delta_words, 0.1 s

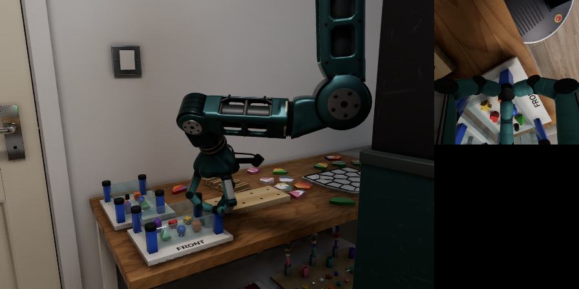R -8 316 708, 0 100 0, -51 0 -86, 18, tips 0 -18 135, 15 9 135, -15 9 135. Base. Camera 381, -1 22 98, 100 3 0

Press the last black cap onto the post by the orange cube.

R down 11 close 15t500513491i482487484m517489486 B500500500
